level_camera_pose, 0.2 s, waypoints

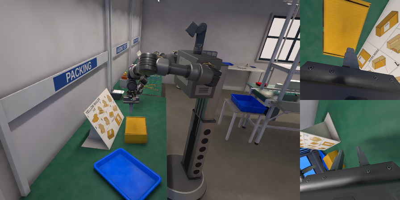R -105 666 1445, -37 72 -59, 22 68 70, 36. L -94 593 1062, 1 100 0, -100 1 -9, 0. Base. Camera 774, 3 42 91, 100 -8 0
R474667611463572441522568570036 L476648515501600500400501491000 B500500500

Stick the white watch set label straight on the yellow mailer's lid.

R469667626460562433531578554036 L476648515500600500400500491000
